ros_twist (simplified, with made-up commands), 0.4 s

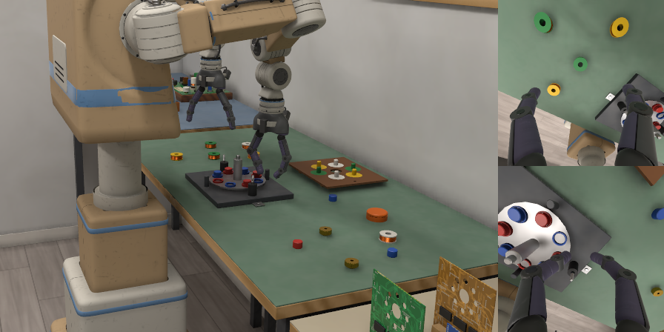R 350 -75 66, -1 0 -100, 56 -83 -1, 29, tips 0 -23 146, 0 23 147. L 321 259 117, 0 0 -100, 57 -82 0, 126, tips 0 75 146, 0 -74 146. Base. Camera -310 -1436 543, 39 87 -30, 92 -40 3

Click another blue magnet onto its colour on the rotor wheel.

right_twist: {linear: {x: 0.183, y: -0.108, z: -0.010}, angular: {x: 0.01, y: 0.00, z: -0.46}}
right_gripper: {position: 0.031}
right_thumb: {thumb_x: 0.000, thumb_y: -0.002, thumb_z: 0.000}
right_index: {index_x: 0.000, index_y: 0.000, index_z: 0.000}
left_twist: {linear: {x: 0.001, y: -0.001, z: 0.000}, angular: {x: 0.00, y: 0.00, z: 0.00}}
left_gripper: {position: 0.126}
left_thumb: {thumb_x: 0.000, thumb_y: 0.000, thumb_z: 0.000}
left_index: {index_x: 0.000, index_y: 0.000, index_z: 0.000}
cmd_vel: {linear: {x: 0.000, y: 0.000}, angular: {z: 0.000}}
